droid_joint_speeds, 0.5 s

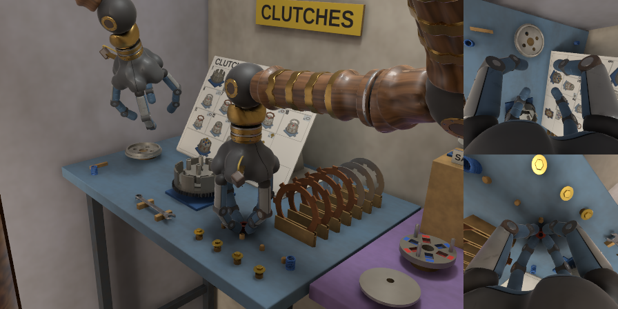R joints 23 49 -98 89 49 -84 4, 568 42 840, 0 -1 -100, 38 93 -1, 17, tips 0 -18 177, 18 0 177, 0 18 177, -18 0 177. L joints 56 94 -130 105 44 -44 -66, 723 411 980, 46 11 -88, 69 58 43, 77, tips 0 48 179, 48 0 179, 0 -49 179, -49 0 179. Torso joints 516. Base. Camera -146 -354 1307, 80 48 -36, 52 -86 1

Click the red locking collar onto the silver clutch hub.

[-0.27, 0.14, 0.21, -0.07, 0.15, -0.11, 0.00, 0.99, 0.000, 0.000, 0.000, 0.000, 0.000, 0.000, 0.000, 0.000, 0.000, 0.000, 0.000, 0.000, 0.00, 0.00, 0.00, 0.00, 0.00, 0.00, 0.00, 0.61, 0.000, 0.000, 0.000, 0.000, 0.000, 0.000, 0.000, 0.000, 0.000, 0.000, 0.000, 0.000, 0.000, 0.000, 0.000, 0.000]
